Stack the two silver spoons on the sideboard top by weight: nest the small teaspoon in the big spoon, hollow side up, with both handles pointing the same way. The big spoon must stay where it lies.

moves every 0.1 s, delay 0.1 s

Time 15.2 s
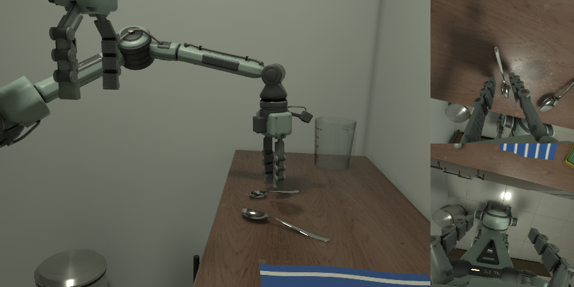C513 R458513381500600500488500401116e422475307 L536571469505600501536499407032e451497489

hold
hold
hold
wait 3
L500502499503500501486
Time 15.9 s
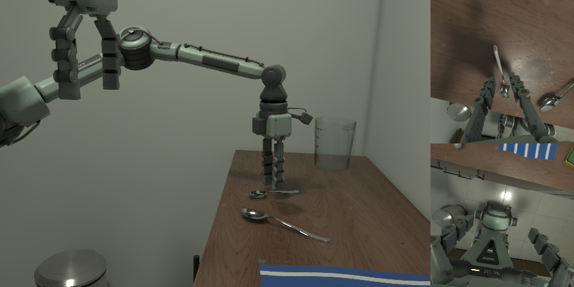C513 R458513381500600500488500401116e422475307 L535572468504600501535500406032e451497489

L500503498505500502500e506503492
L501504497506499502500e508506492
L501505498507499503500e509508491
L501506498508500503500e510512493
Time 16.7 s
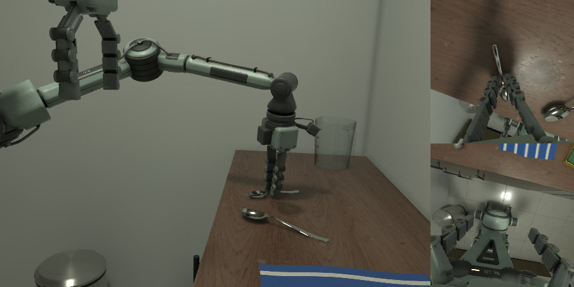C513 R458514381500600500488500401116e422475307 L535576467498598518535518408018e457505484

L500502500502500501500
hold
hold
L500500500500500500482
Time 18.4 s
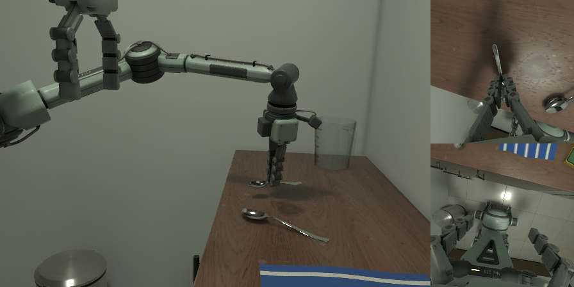C513 R458513381500600500488500401116e423475307 L536569466500598521524520405005e457505485

L503491473493527498500
L504496471493527499500
L504501470492528499500
L504503470492527500500
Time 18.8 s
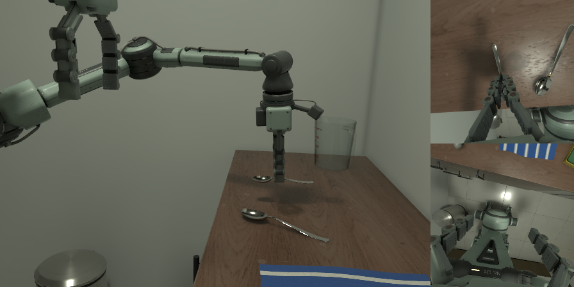C513 R458513381500600500488500401116e423475307 L537564455509599508485510402005e455504488

L503505473493524501500
L502505476494521501500
L501505484496514500500
L501503491498508500500
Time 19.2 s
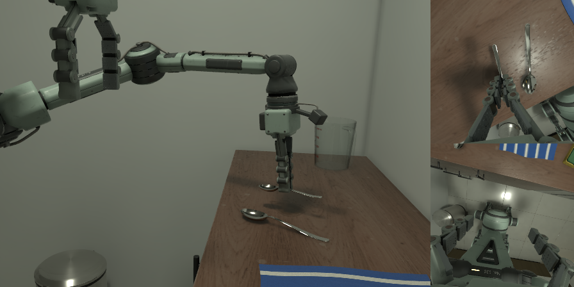C513 R458513381500600500488500401116e422475307 L538566443509599494450499414005e457507486

L500502495499504500500
hold
L500500499
hold
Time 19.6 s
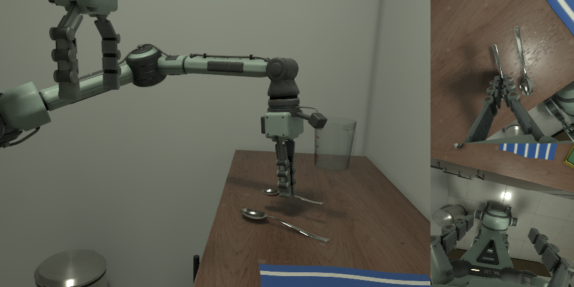C513 R458513381500600500488500401116e422475307 L538567440509599491443498418005e458508485

hold
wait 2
L497500496
L494500491
L490500485
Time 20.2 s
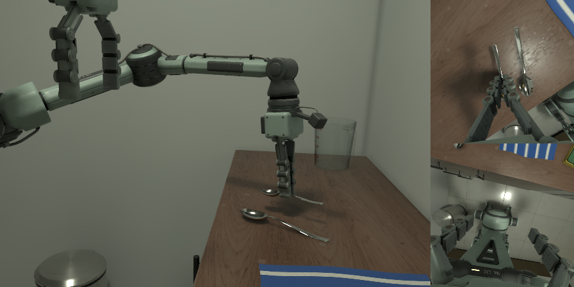C513 R458513381500600500488500401116e422475307 L538567439509599491443498418005e458508485

L487501481
L486502480500500501500
L487503481
L491509486
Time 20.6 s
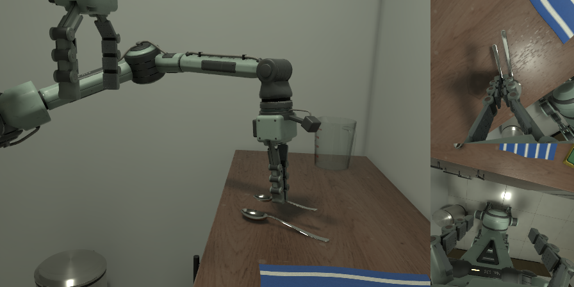C513 R458513381500600500488500401116e423475307 L533568432508599492443498418005e457506485

L495513492
L498512498
L500508500
L500505500
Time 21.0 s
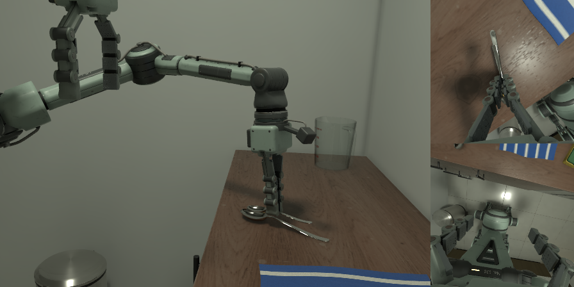C513 R458513381500600500488500401116e423475307 L530572428508599492443498418005e458507485

L500503500
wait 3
L500500500500500500518
hold
hold
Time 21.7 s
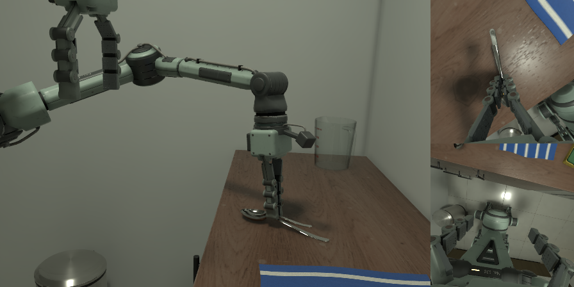C513 R458513381500600500488500401116e423475307 L530574428508599492443498418005e458507485

hold
hold
hold
L500496501
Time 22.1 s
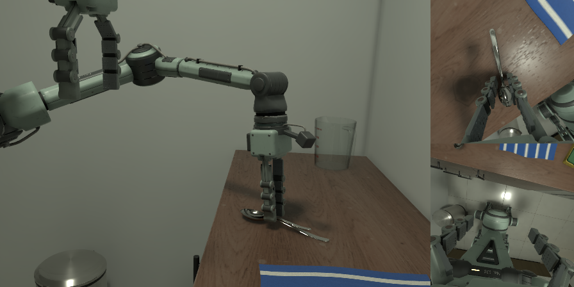C513 R458513381500600500488500401116e423475307 L530574428508599491443497418024e458507485

L499490501
L498480501500500500540
L498470502500500500540
L497461503500500500540
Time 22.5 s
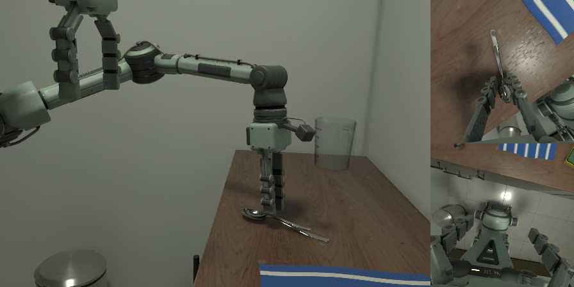C513 R458513381500600500488500401116e423475307 L530569428508599492443498418024e457505485

L496453504500500500540
L497456504500500500540
L498470503500500500540e497493498
L499485501500500501540e500500499
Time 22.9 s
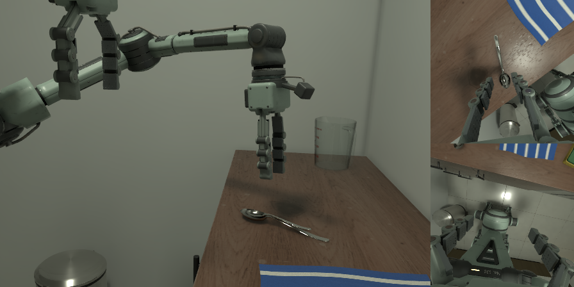C513 R458513381500600500488500401116e423475307 L528550430508599491443498418050e454498484

L500496501500500501540
L500500500500500500540
L500501500500500500540
L500500500500500500529
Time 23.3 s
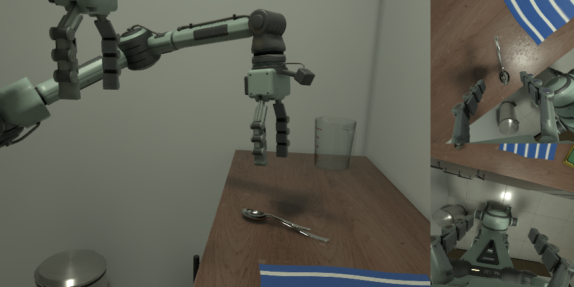C513 R458513381500600500488500401116e423475307 L528546430508599491443497418087e454498484

hold
hold
hold
hold
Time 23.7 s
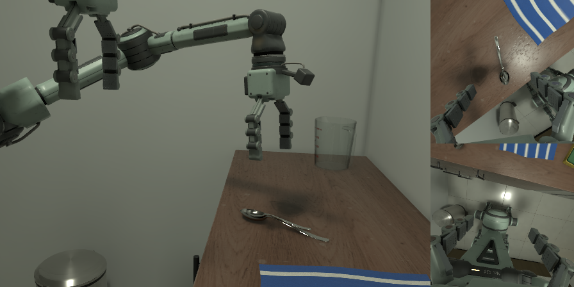C513 R458513381500600500488500401116e423475307 L528546430508599491443497418116e454498484

hold
hold
hold
hold
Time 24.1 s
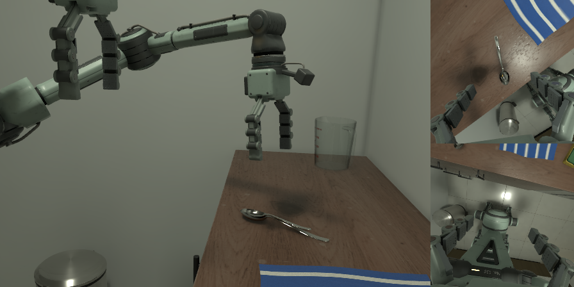C513 R458513381500600500488500401116e423475307 L528546430508599491443497418116e454498484

hold
hold
hold
hold
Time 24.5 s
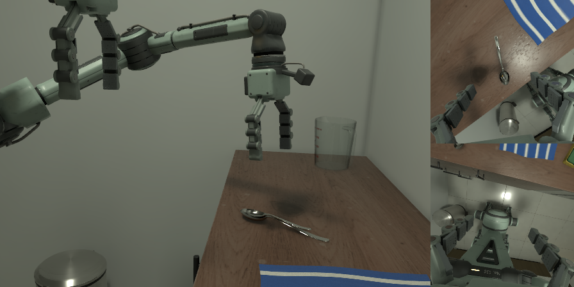C513 R458513381500600500488500401116e423475307 L528546430508599491443497418116e454498484

done
